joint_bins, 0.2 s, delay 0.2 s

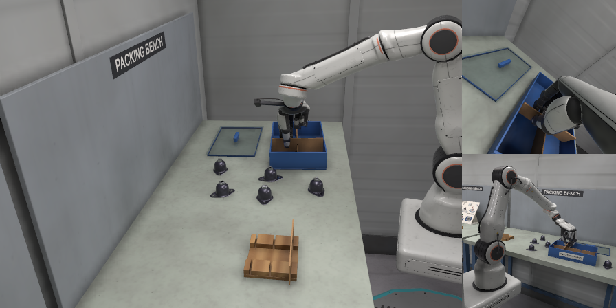R joints 2 7 109 -67 70 76, 589 -157 63, 1 -8 -100, 28 -96 8, 0, tips 21 58 176, 33 77 177, 9 77 178, -14 61 80, -31 60 72. Torso joints 375. Base. Camera 218 1177 655, 37 -83 -42, -92 -38 -6

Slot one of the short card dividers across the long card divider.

128 129 129 128 126 131 1 128 128 128 128 128 128 128 128 128 128 128 128 128 128 128 128 128 128 128
